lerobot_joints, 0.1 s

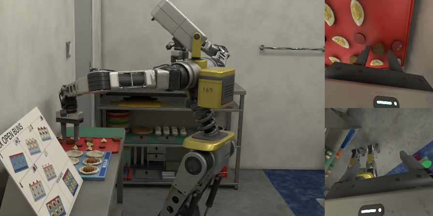R joints 114 74 -77 130 -60 112 -117, 276 -279 1135, 0 0 -100, -1 -100 0, 110. L joints 92 63 -108 90 91 -74 129, 458 371 890, 0 0 -100, 98 22 0, 49. Torso joints 426. Camera -813 1714 1429, 50 -84 -21, -86 -52 3
{"right_j1.pos": 113.8, "right_j2.pos": 74.5, "right_j3.pos": -76.7, "right_j4.pos": 129.9, "right_j5.pos": -60.0, "right_j6.pos": 112.4, "right_j7.pos": -117.2, "right_grip.pos": 100, "left_j1.pos": 92.2, "left_j2.pos": 62.8, "left_j3.pos": -108.3, "left_j4.pos": 90.0, "left_j5.pos": 91.1, "left_j6.pos": -73.9, "left_j7.pos": 129.4, "left_grip.pos": 44, "t1.pos": 426.1}

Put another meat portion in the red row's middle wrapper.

{"right_j1.pos": 113.8, "right_j2.pos": 74.5, "right_j3.pos": -76.7, "right_j4.pos": 129.9, "right_j5.pos": -60.0, "right_j6.pos": 112.4, "right_j7.pos": -117.2, "right_grip.pos": 100, "left_j1.pos": 91.9, "left_j2.pos": 62.7, "left_j3.pos": -108.4, "left_j4.pos": 89.9, "left_j5.pos": 91.0, "left_j6.pos": -73.5, "left_j7.pos": 129.5, "left_grip.pos": 44, "t1.pos": 426.1}
